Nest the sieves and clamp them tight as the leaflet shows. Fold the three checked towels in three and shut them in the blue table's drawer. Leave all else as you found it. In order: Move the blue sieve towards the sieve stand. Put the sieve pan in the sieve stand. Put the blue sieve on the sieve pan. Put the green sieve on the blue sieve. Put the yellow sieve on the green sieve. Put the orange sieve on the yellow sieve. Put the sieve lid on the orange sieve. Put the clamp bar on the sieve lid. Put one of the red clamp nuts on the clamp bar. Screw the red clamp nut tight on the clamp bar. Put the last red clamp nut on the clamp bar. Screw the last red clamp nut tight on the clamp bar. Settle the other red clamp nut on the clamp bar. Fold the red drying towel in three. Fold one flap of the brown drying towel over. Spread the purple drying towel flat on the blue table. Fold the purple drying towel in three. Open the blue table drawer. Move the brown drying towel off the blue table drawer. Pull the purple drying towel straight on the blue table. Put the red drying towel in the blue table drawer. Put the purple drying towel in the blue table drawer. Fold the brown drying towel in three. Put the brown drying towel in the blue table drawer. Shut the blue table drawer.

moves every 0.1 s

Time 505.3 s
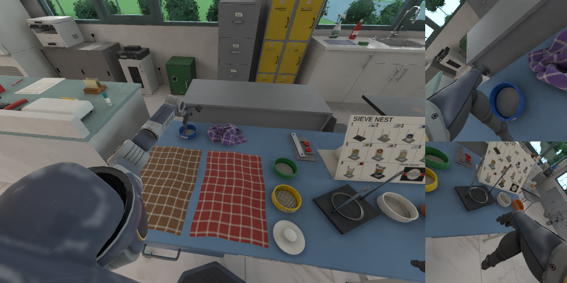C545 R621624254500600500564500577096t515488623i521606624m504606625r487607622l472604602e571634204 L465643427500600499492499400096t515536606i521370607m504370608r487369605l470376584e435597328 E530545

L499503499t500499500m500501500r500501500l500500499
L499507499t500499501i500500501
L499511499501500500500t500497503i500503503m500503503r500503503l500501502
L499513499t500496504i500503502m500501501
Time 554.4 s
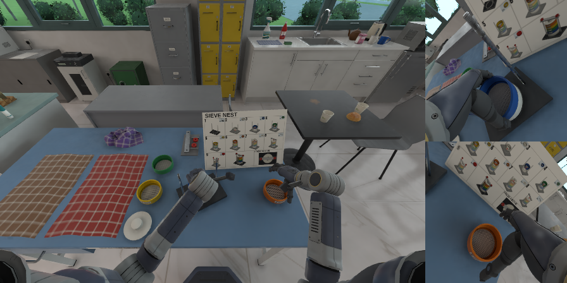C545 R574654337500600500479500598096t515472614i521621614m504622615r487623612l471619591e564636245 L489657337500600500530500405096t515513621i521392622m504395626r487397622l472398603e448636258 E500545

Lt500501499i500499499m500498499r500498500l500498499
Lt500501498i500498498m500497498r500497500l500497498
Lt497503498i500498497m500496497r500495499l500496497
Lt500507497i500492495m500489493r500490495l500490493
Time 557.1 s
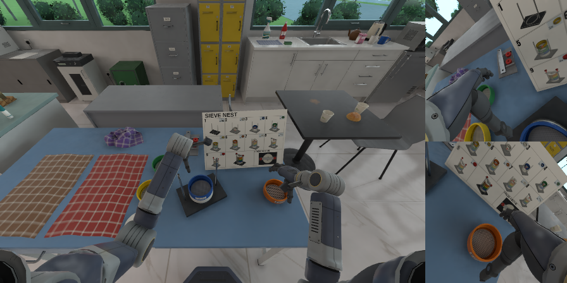C545 R574654337500600500479500598096t515472614i521621614m504622615r487623612l471619591e564636245 L468643366500600500530500405096t515525615i521382617m504380617r487380614l472385594e446628278 E500545

L455501517501504500500
L455504512501505500500
L457507509500506500500t500502499i500498498m500499499r500498499l499498498
L462512507500506500500
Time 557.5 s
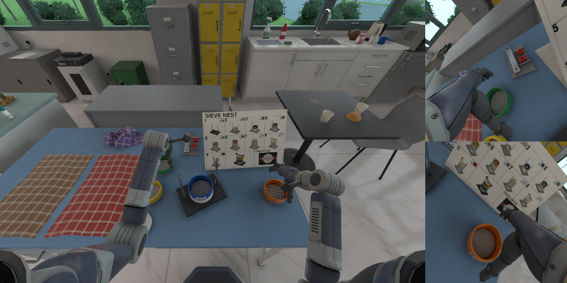C545 R574654337500600500479500598096t515472614i521621614m504622615r487623612l471619591e564636245 L451644372500600500524500403096t516525615i521382616m504380617r487380614l472385594e440628278 E500545

L467515506501504500500t500503498i500497498m500498498r500498498l499497497
L476518504501502500500m500498499
L484518504500501500500m500498499r500499499l499496496
L491514502
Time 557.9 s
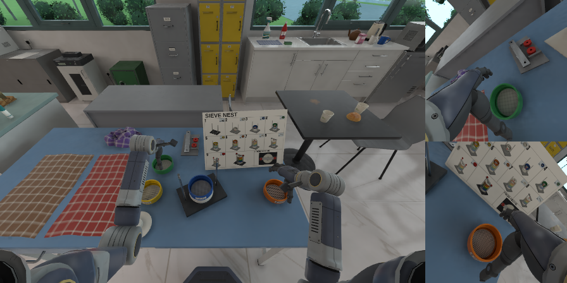C545 R574654337500600500479500598096t515472614i521621614m504622615r487623612l471619591e564636245 L437653375500600500518500402096t514528614i521379614m504378615r487378612l472384593e438628276 E500545

L495508501
hold
L500500499l500498498
hold
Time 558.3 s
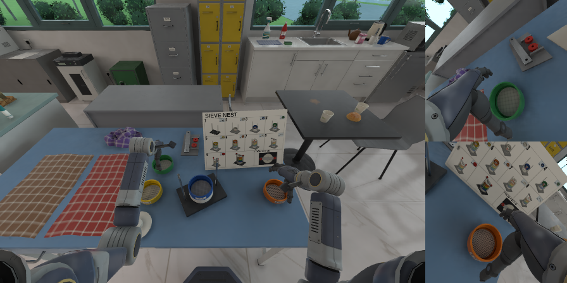C545 R574654337500600500479500598096t515472614i521621614m504622615r487623612l471619591e564636245 L436655376500600500518500402096t515526614i521379614m504377615r487378612l472382592e437628276 E500545

hold
hold
L500502499
L500505499
L500509499
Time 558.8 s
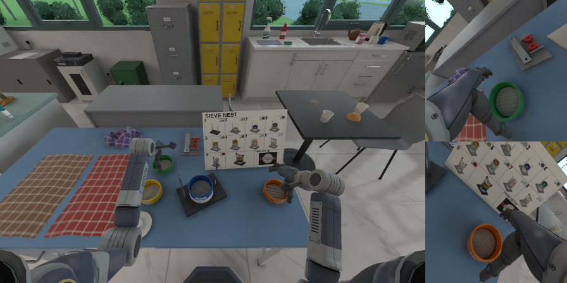C545 R574654337500600500479500598096t515472614i521621614m504622615r487623612l471619591e564636245 L436656376500600500518500402096t515526614i521379614m504377615r487378612l472382591e437629275 E500545

L501512500501501500500t500501500m500501501l500501500
L501515500
L501516499t500500501r500502502l500501501
L500515499t500495502i500502501m500501500
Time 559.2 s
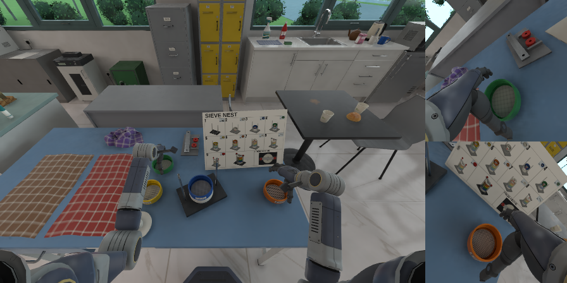C545 R574654337500600500479500598096t515472614i521621614m504622615r487623612l471619591e564636245 L437663376500600500517500401096t515527615i521379614m504378616r487379613l472385594e438630274 E500545

L500514499t500497502i500503503m500504503r500503502l499500500
L500512499t500498501i500502501m500502501r500503502
L500510499t500493503i500504502m500503501
L500506500t500499500i500502501m500501500
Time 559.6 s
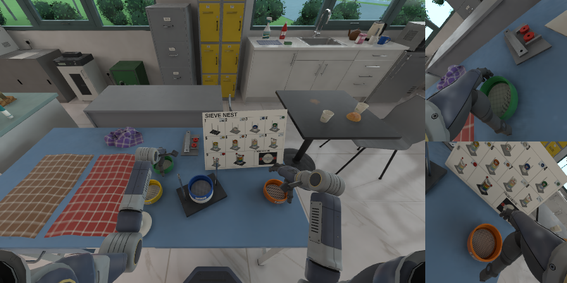C545 R574654337500600500479500598096t515472614i521621614m504622615r487623612l471619591e564636245 L436668376500600500517500401096t515521618i521383617m504382617r487382615l472386596e438630273 E500545

L500503499t500496501i500504502m500502501l500499499
Lt500491503i500507503m500504501
Lt500502500i500499500m500499500
Lt500498501i500500501m500499500
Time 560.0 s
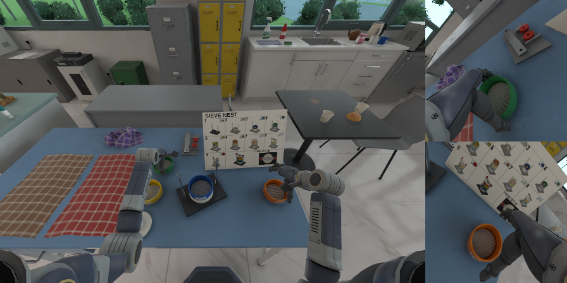C545 R574654337500600500479500598096t515472614i521621614m504622615r487623612l471619591e564636245 L437669376500600501517501401096t515518619i521385618m504383618r487382615l472387596e439630272 E500545

Lt500507497i500496498
Lt500502500i500503502m500503503r500504503l500509506
Lt500499501i500504503m500504503r500505503l500511508
Lt500497502m500504503r500506503
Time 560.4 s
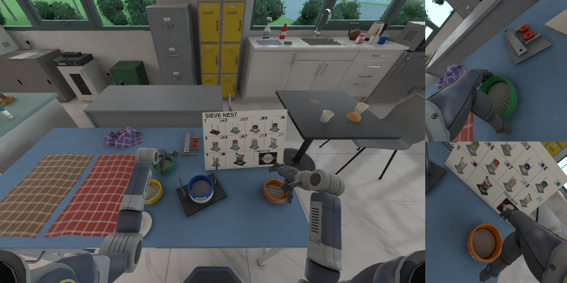C545 R574654337500600500479500598096t515472614i521621614m504622615r487623612l471619591e564636245 L437669376500600501517501401096t515520619i521387620m504385620r487385617l472396602e439630272 E500545

Li500505503m500505503r500506503l500504502
Lt500499501i500507503m500505503
Lt500497502i500502501m500505503r500504502l500499500
L500500499t500500499m500505502r500504502
